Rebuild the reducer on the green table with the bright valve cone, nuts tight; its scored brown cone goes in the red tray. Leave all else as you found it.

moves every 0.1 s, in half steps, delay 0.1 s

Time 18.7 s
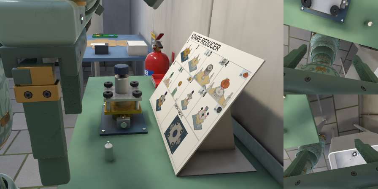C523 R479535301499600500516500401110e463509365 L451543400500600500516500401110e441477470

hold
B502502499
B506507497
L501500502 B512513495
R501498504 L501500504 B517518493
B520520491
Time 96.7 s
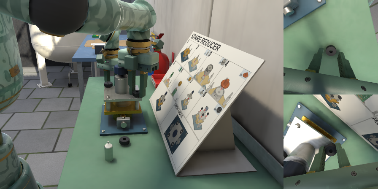C523 R496568410500600500586500448025e467503344 L471583466500600500420500560035e423513517

R499498498 L500436500500608500500
L500458500501610502500
L500470500501610502500
L500470500500608500500
L498470501500608500500
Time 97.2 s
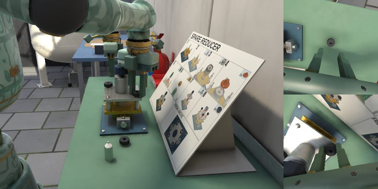C523 R496568410500600500586500448025e467503344 L471570466500600500494500600035e423506520

L498470501500610500500
L500470500500610500500
L501472502502610499500
L500472500502610499500
L498472501501602502500
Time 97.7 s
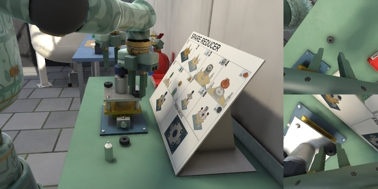C523 R496568410500600500585500448025e467503344 L471562467500600500585500552035e423505521

L498482501501566502500
L500494500500526500500
hold
hold
R499498498500450500500 L497498499
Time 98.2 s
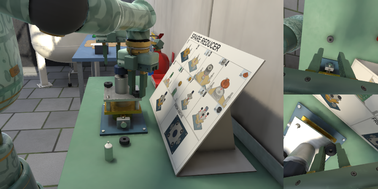C523 R496568410500600500585500448025e467503344 L471559467500600500599500515035e423504521

R499498498500400500500
R501498497500376500500
R502498499500374500500
R502498499500374500500
R502498499500374500500
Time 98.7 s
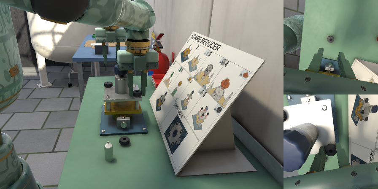C523 R496568410500600500594500534025e468499344 L470559467500600500599500516035e423504521

R504498499500374500500
R504498499500372500500
R504498499500372500500
R504496500500374500500
R504496500500374500500
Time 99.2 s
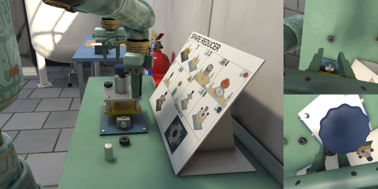C523 R496568410500600500521500598025e469493345 L470559467500600500599500516035e423504521

R504496500502374499500
R505496502502372499500
R505496502502372499500
R505496502502374499500
R505496502502374499500
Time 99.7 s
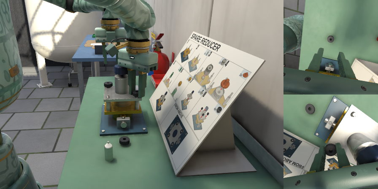C523 R496568409499600499421500561025e470488346 L470559466500600500599500516035e423504521

R503496503502372499500
R503496503502372499500
R503496503502374499500
R503496503503374501500 L500500500
R503496503500372500500
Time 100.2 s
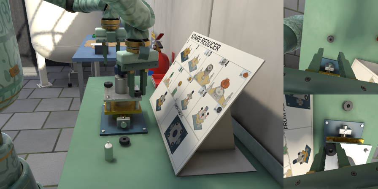C523 R496568409500600500416500446025e470484348 L471559466500600500599500516035e423504521

R503496503500374500500
R501496504500374500500
R501496504500382500510
R501496504500422500500
R501496502500468500500
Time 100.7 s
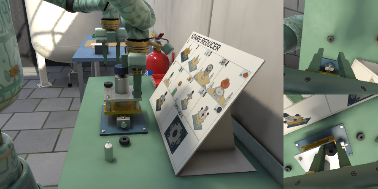C523 R496568409500600500499500400027e470482349 L471559466500600500599500516035e423504521

hold
R499498498500508500500
R500500500500550500500
R500500500500596500500
R498500501500620500500
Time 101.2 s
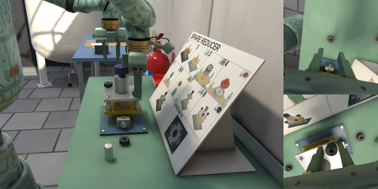C523 R496567410500600500490500401035e470482349 L471559467500600500599500516035e423504521

R497498499500624500500
R497498499499626498500e500514494
R500500500499626498500
R500500500500624500500
R499500498500624500500
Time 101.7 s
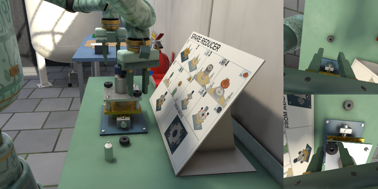C523 R496567410500600500406500466035e470485348 L471559467500600500599500516035e423504521

R499500498499626498500
R500500500499626498500
R498500501499624498500
R498500501500624500500
R498498501500626500500
